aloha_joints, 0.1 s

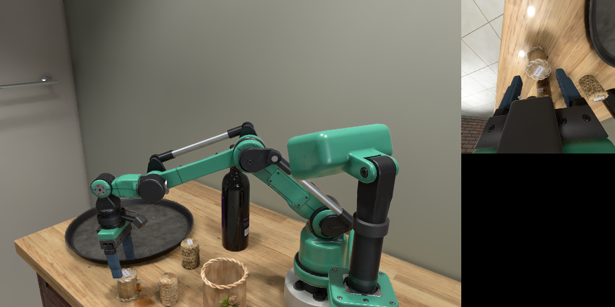R joints -6 50 111 1 98 6, 413 50 85, -13 0 -99, 0 -100 0, 55. Camera 87 682 562, 14 -94 -32, -99 -15 0
[-0.112, 0.868, 1.934, 0.019, 1.704, 0.112, 0.72]

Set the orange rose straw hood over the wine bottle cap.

[-0.114, 0.915, 2.015, 0.010, 1.713, 0.114, 0.72]
